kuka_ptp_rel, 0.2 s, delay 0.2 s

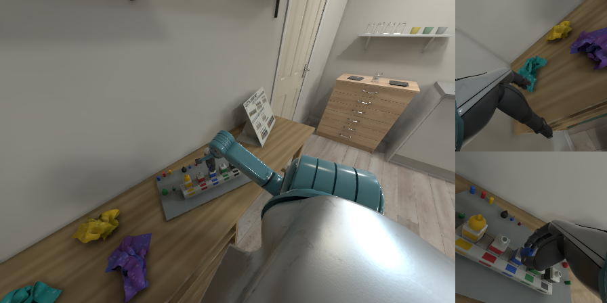R joints 5 36 17 119 18 -91 37, 428 -474 888, 0 1 -100, 79 -62 0, 18, tips 14 31 124, 24 64 125, 7 64 125. L joints 12 9 -17 144 0 -114 19, 374 179 914, -6 0 -100, -100 0 6, 96, tips 15 12 123, 21 -106 124, 4 -106 125. Torso joints 303. Base. Head -60 38. Camera 113 -75 1371, 39 -68 -61, -87 -50 0

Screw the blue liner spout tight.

R: PTP_REL {A1 5.43, A2 -4.28, A3 -2.02, A4 -3.98, A5 -10.40, A6 -7.10, A7 7.73}
R: GRIP(2.8)
L: PTP_REL {A1 -0.05, A2 0.01, A3 -0.02, A4 0.15, A5 -0.03, A6 -0.06, A7 0.01}
